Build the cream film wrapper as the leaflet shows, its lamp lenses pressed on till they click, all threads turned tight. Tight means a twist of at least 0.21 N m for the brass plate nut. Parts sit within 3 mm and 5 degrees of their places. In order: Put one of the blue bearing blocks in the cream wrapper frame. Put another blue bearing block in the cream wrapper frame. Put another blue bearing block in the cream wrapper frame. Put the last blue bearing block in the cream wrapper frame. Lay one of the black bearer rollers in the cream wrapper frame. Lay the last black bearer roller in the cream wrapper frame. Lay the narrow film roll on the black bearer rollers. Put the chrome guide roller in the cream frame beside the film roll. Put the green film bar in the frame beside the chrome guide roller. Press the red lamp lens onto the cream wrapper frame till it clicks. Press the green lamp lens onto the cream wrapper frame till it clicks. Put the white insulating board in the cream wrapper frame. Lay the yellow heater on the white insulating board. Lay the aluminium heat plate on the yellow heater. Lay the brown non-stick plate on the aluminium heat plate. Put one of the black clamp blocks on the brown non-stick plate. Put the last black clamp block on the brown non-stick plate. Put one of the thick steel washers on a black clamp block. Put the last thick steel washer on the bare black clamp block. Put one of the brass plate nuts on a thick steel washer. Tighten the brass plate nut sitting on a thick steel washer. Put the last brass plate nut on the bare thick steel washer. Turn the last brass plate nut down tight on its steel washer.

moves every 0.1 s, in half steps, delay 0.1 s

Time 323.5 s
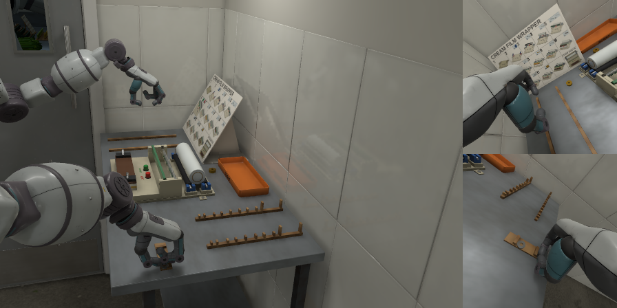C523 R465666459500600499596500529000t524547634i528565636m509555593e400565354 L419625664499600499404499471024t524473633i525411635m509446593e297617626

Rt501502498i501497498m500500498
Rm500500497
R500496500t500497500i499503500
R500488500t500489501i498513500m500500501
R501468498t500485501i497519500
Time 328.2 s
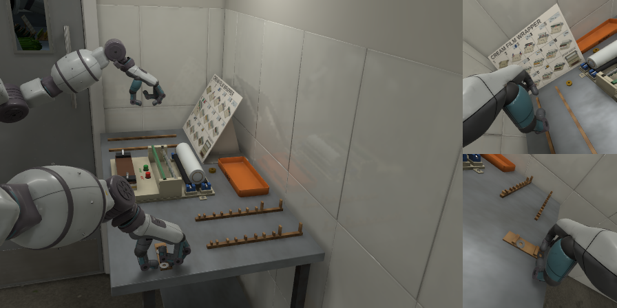C523 R466667459499600500595501530010t525537633i526580634m509555581e400565354 L419625664499600499404499471024t524473633i525411635m509446593e297617626

Rt499503501i500496501
hold
Rt500504500i501495500
R500502500t500503500i500495500
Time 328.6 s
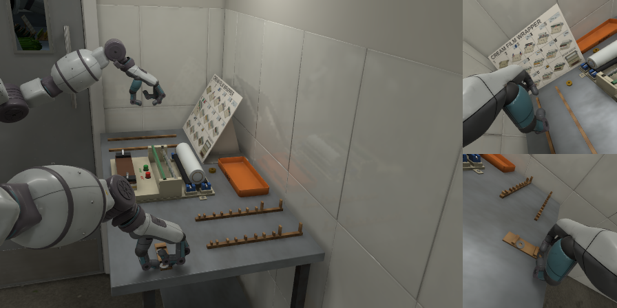C523 R466667459500600500595500530005t524540633i526576635m509554593e400565354 L419625664499600499404499471024t524473633i525411635m509446593e297617626

Rt500499499i500499500
Rt500502498i500498498m500500497
Rt501503498m500499496
Rt501504498i501497499m500499496
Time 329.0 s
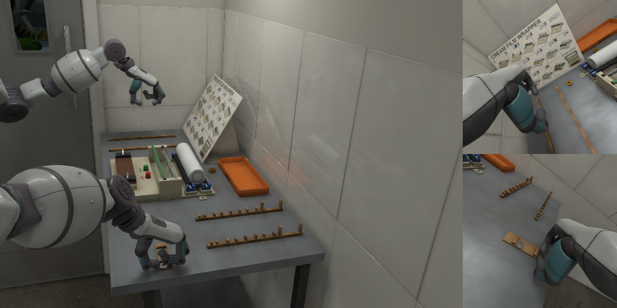C523 R466667459500600500595500530005t524539633i527575635m509554591e400565354 L419626664499600499404499471024t524473633i525411635m509446593e297617626

Rt501504499m500500496
Rm500500496
Rm500500496
R500498500m500500496
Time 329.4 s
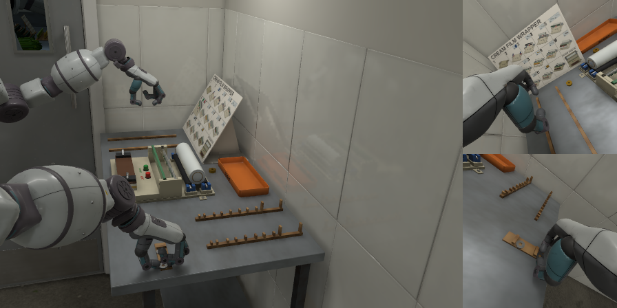C523 R466667459500600500595500530004t524540633i527575635m509554586e400565354 L419625664500600499404499471024t524473633i525411635m509446593e297617626

R500484500
R500466504m500501497
R489456523
R477454547
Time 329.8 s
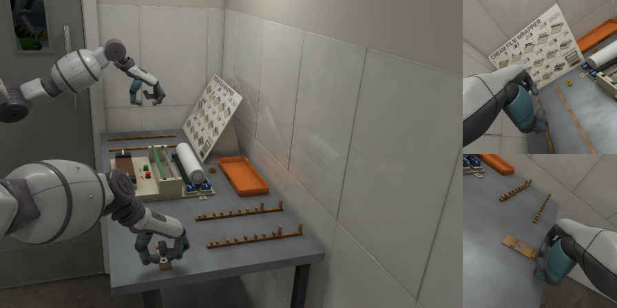C523 R466662460500600500596500530005t524540633i527575635m509554582e400564353 L419625664500600499404499471024t524473633i525411635m509446593e297617626

R468464571e530504532
R461476586e540512547
R457482593e542522555
R455484592e542526559
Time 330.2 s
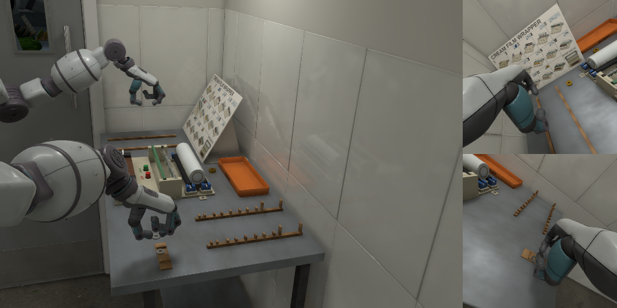C523 R458655476500600500595500530005t524540633i527575635m509555581e405565359 L419625664499600499404499471024t524473633i525411635m509446593e297617626

R456482592e543526565
R457482590e542526571
R456482592e542524575
R457482593e540524581
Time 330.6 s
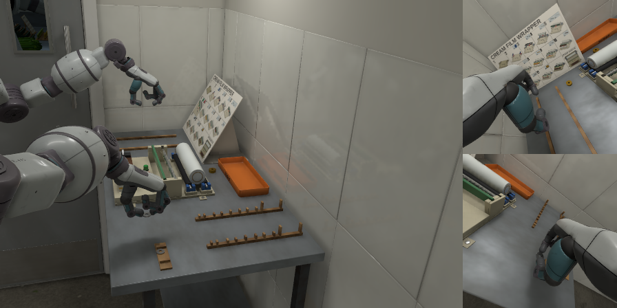C523 R449651496500600500595500530005t524540633i527575635m509555581e414570373 L419625664499600499404499471024t524473633i525411635m509446593e297617626

R457484593e538524585
R456484592e535524587
R457482590e532522593
R457484590e528522595
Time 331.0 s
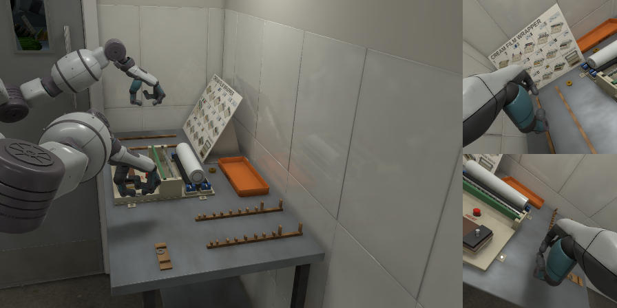C523 R439648516500600500595500530005t524540633i527575635m509555581e423576391 L419625664499600499404499471024t524473633i525411635m509446593e297617626

R457482590t500503499m500501500e524520597
R456484592e520518600
R457486590e518516601
R459490582i500497499e512514595
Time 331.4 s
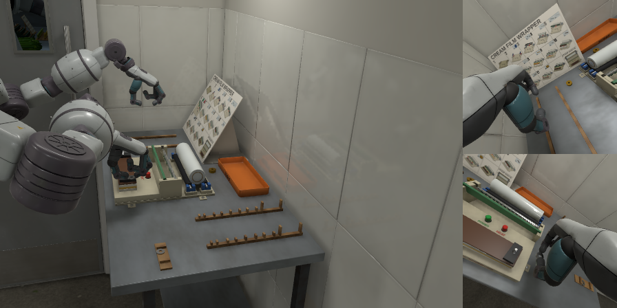C523 R430644536500600500595500530005t524540634i527575635m509555581e428580412 L419625664499600499404499471024t524473633i525411635m509446593e297617626

R469502561
R482508538t501504498i500496498
R494510515
Rt501503499i501497499
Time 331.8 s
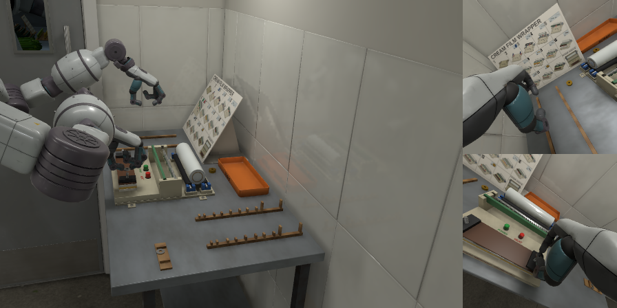C523 R424645548500600499595501530005t524540634i526575635m509555581e429583428 L419626664499600499404499471024t524473633i525411635m509446593e297617626

Rm500499502
Rm500499503
R498502499t500502499i500497499
R499502497
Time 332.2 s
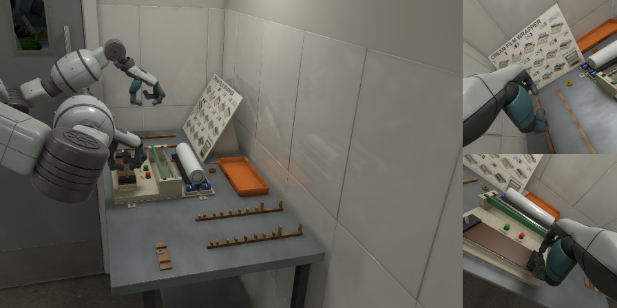C523 R424645548500600500595500530005t525540634i527575636m509554584e429584428 L419625664499600499404499471024t524473633i525411635m509446593e297617626

R500504496502500501500
R501506498
R501508498
R500506500
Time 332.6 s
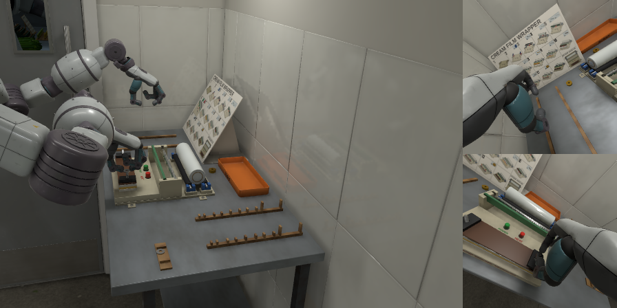C523 R424646547499600500595501530005t525540634i527575636m509554584e429584427 L419625664499600499404499471024t524473633i525411635m509446593e297617626

R500506500
hold
R500504500
R500504500
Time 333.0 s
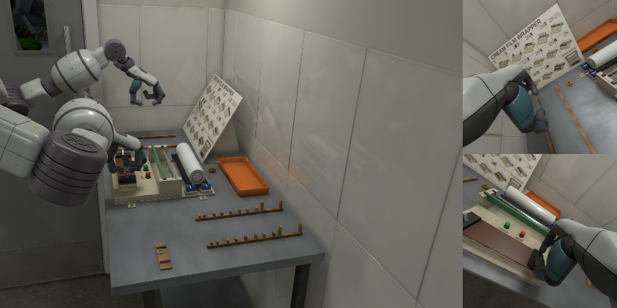C523 R424647547499600500595501530005t525540634i527575636m509554584e428585427 L419625664499600499404499471024t524473633i525411635m509446593e297617626

R500506500
R498510499
R498510499
R500510500
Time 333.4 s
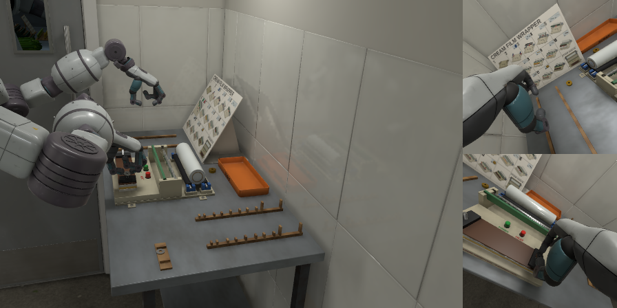C523 R424648547499600500595501530005t525540633i526575636m509554584e428586427 L419626664499600499404499471024t524473633i525411635m509446593e297617626

R500496500t500503499i501496498
hold
Rm500500499
hold
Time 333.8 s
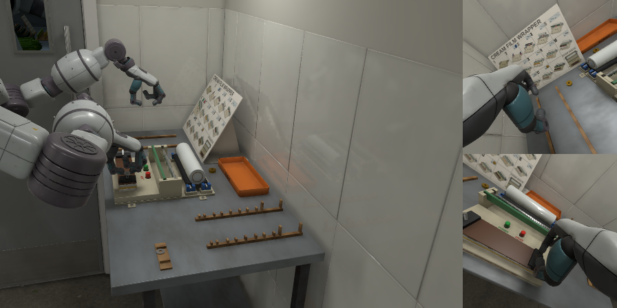C523 R424648547499600500595501530005t524540633i527575636m509554584e428586427 L419625664500600499404499471024t524473633i525411635m509446593e297617626

hold
hold
R498502499
R498504499
R499506502
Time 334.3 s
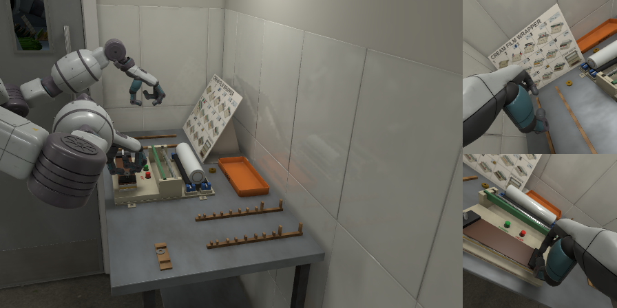C523 R424648547499600500595500530005t524540633i527575636m509554583e428586427 L419625664499600499404499471024t524473633i525411635m509446593e297617626

R499508502m500501499
R498510499m500501498
R498510499
R500508500i501495497
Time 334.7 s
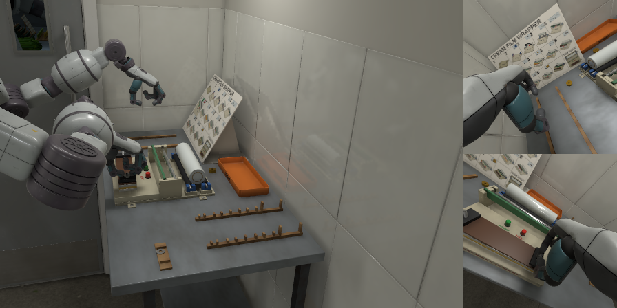C523 R424650547499600500595501530005t524540633i527575636m509555582e428587427 L419625664499600499404499471024t524473633i525411635m509446593e297617626

Rm500500499
hold
hold
Rt500502499i500498499
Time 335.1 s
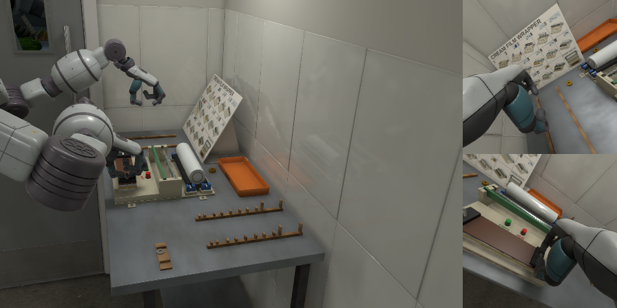C523 R424651547499600500595501530005t524540634i527575635m509555581e427587427 L419625664499600499404499471024t524473633i525411635m509446593e297617626

Rt500501500i500499500
Rt500499500i500501500
hold
Rt500498500i500502500
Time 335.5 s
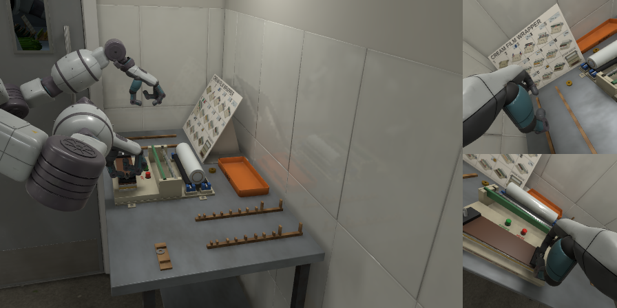C523 R424651547499600500595501530006t524540634i527576635m509555581e427587427 L419625664499600499404499471024t524473633i525411635m509446593e297617626

Rt500498500i500502500m500500501
Rt500495500i499505500m500499506
Rt500494500i499507500m500499509
Rm500499508
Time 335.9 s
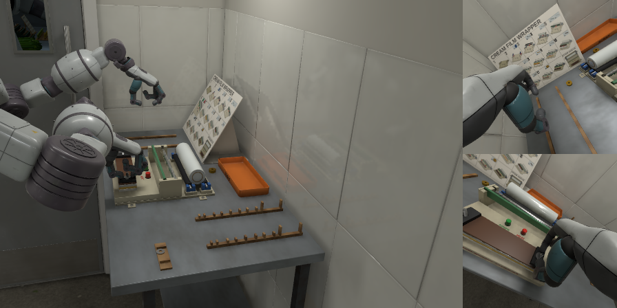C523 R424651547499600500595501530011t524536634i526580635m509555585e427587427 L419625664499600499404499471024t524473633i525411635m509446593e297617626

Rt500498500m500500506
hold
hold
R500486500
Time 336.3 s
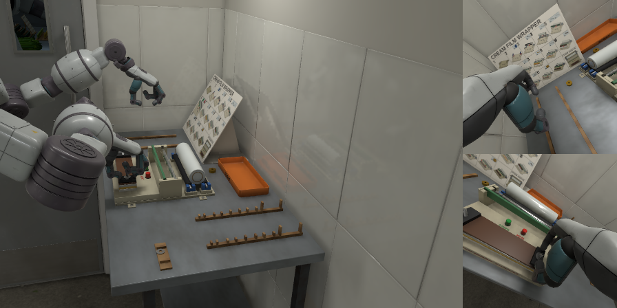C523 R424651547499600500595501530016t524533634i526584635m509554592e427587427 L419625664499600499404499471024t524473633i525411635m509446593e297617626

R500458500e511478504
R506444485t500498500i499502500e513468489
R520456458497500501500e506470457
R533478431i500501500e498474427
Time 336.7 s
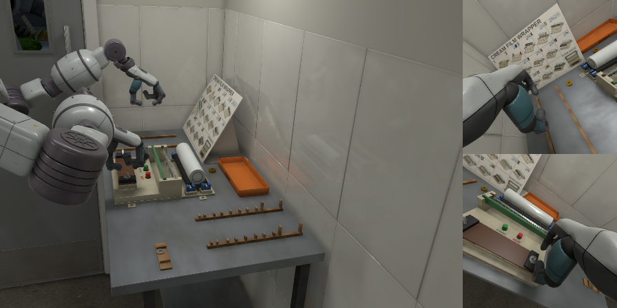C523 R425642545500600500595500530018t524532633i525585636m509554592e429583426 L419626664500600499404499471024t524473633i525411635m509446593e297618626

R542498416e492478407
R544512408e484482400
R544516408e480480400
R544514408e476478403
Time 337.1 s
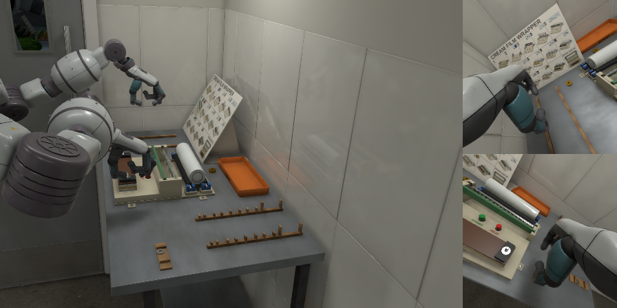C523 R434642526499600499595501530019t524531634i525586636m509554592e427579407 L419625664500600499404499471024t524473633i525411635m509446593e297618626

R543514410500502500500e471478407
R545514411e466478411
R546514409500500500500e463476413
R546516406e462476415
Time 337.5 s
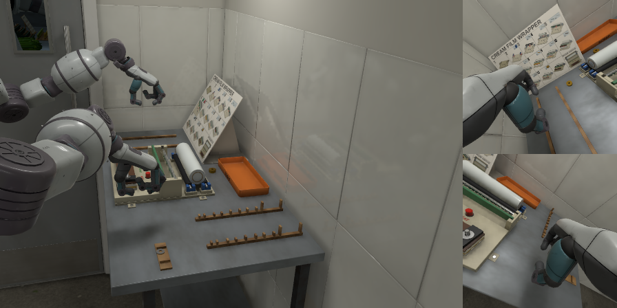C523 R444645507499600499596501529019t524531634i525586636m509554592e421574386 L419625664500600499404499471024t524473633i525411635m509446593e297617626

R544514408e460474421
R545514411e459474427
R545514411e457474431
R541514413e460476442
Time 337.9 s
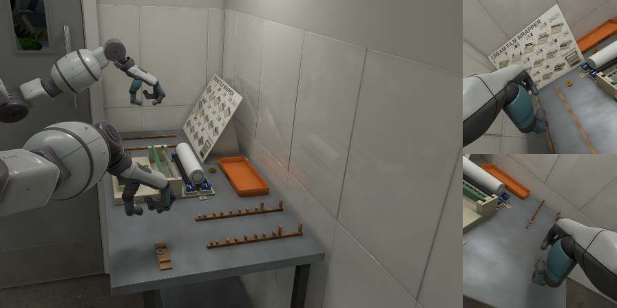C523 R454648487499600499596501530019t524531634i525586636m509554592e413568369 L419625664500600499404499471024t524473633i525411635m509446593e297617626

R536512426498500499500e465480452
R528508444e475484467
R518506462
R510502478
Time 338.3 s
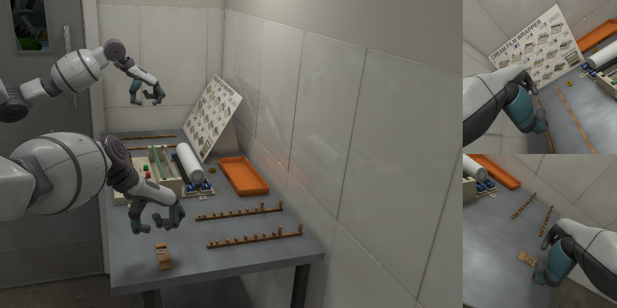C523 R461651472499600499596501529019t524531634i525586636m509554592e405563358 L419625664500600499404499471024t524473633i525411635m509446593e297617626

hold
hold
hold
R500524507
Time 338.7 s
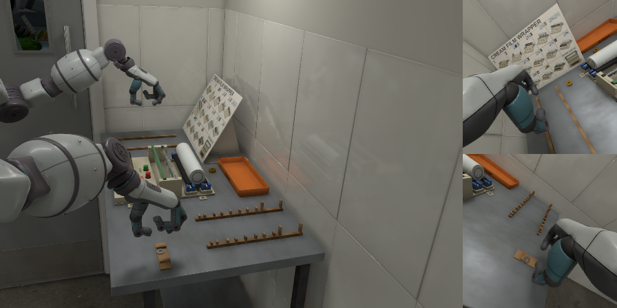C523 R462651470499600499596501530019t524531634i525586636m509554592e404563356 L419625664499600499404499471024t524473633i525411635m509446593e297617626

R500546512502502501500
R499552513
R500544512
R500538507e506516513
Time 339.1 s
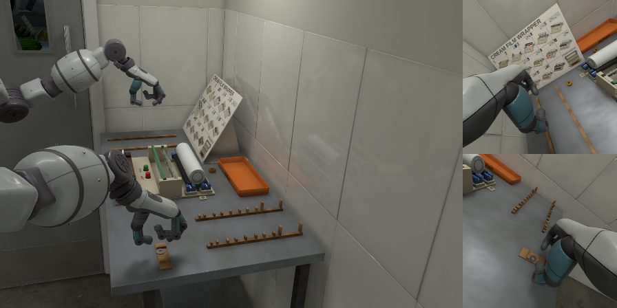C523 R462660473499600499596501529019t524531634i525586636m509554592e405567359 L419625664499600499404499471024t524473633i525411635m509446593e297617626

R501534503e504512509
R499528502e502512508
R500524500
R500516500
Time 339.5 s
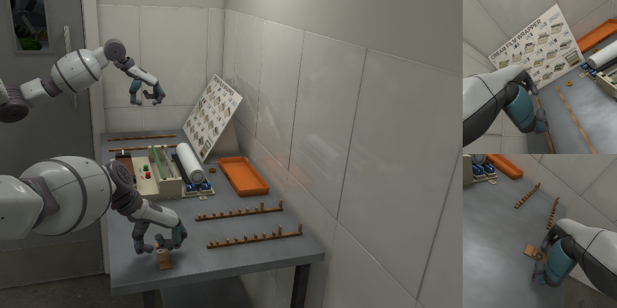C523 R462667473499600499596501529019t524531634i525586636m509554592e406570362 L419625664499600499404499471024t524473633i525411635m509446593e297617626

hold
hold
Rt500502500i500498500
Rt500505500i500495500
Ri500499500
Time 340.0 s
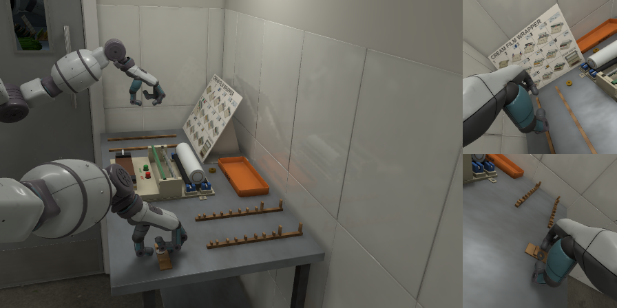C523 R462668473499600499596501529018t524532634i525585636m509554592e406571362 L419625664499600499404499471024t524473633i525411635m509446593e297617626

Ri500500499
hold
Rt500501500
Rt500501500
Rt500501500
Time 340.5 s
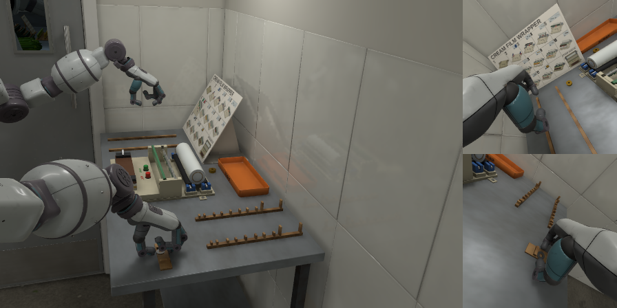C523 R462668473499600499596501529013t524537634i525586635m509554592e406571362 L419625664499600499404499471024t524473633i525411635m509446593e297617626

Rt500502500
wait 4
Rt500501500
hold
hold
hold
Rt500497499
Rt500499499i500497499m500500498
Rt500500499m500499496
Ri500496499
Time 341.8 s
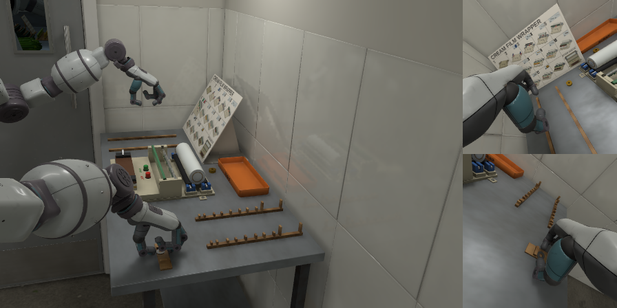C523 R462668473499600499596501529012t524537633i525586635m509554592e406571362 L419625664499600499404499471024t524473633i525411635m509446593e297617626

Rm500500496
R498500499m500500496
Rm500500496
Rm500500496
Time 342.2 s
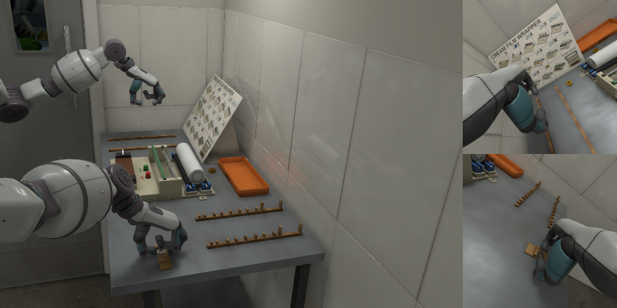C523 R462668473499600499596501529011t524538632i525585635m509554587e406571362 L419625664499600499404499471024t524473633i525411635m509446593e297617626

Rm500500497
Rm500501497
hold
Rm500501499
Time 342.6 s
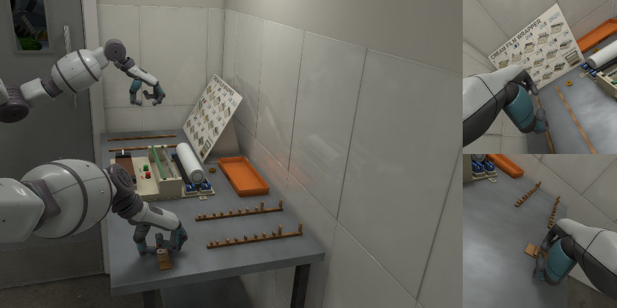C523 R462668473499600499596501529011t524539632i525585635m509555581e406571362 L419625664499600499404499471024t524473633i525411635m509446593e297617626

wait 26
R498498499
hold
Ri501496499
hold
hold
hold
hold
hold
hold
hold
hold
hold
hold
hold
hold
R497498501
hold
Rt500501499
hold
hold
hold
hold
hold
hold
hold
hold
hold
hold
hold
hold
hold
hold
hold
R498498499
R497496501
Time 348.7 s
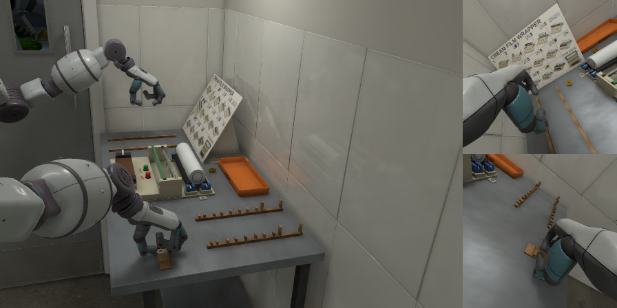C523 R462668473499600499596501529010t524540632i526584636m509555581e406571362 L419625664499600499404499471024t524473633i525411635m509446593e297617626

hold
hold
Ri500498499
hold
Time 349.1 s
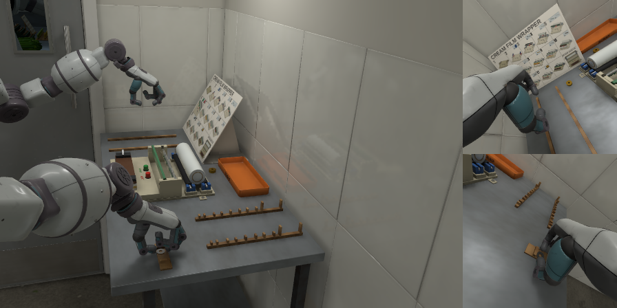C523 R462667473499600499596501529008t524540632i526581634m509555581e406571362 L419625664500600499404499471024t524473633i525411635m509446593e297617626

Rt500498502i500498501m499499512
Rt500501502i500497502
Rt500502501i500496501m500500509
Rt500504500i501495500
Ri501495500
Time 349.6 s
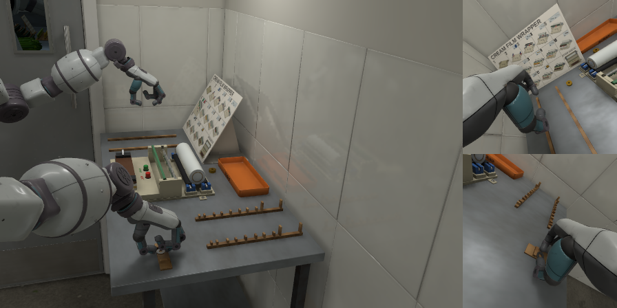C523 R462667473499600499596501529005t524540633i526578636m508554592e406571362 L419625664499600499404499471024t524473633i525411635m509446593e297617626

Rt500499500i500499500
R500498500t500501498i500498498m500500498
R498482499t500502498i500497498m500499496
R500460500t500504498i500496498
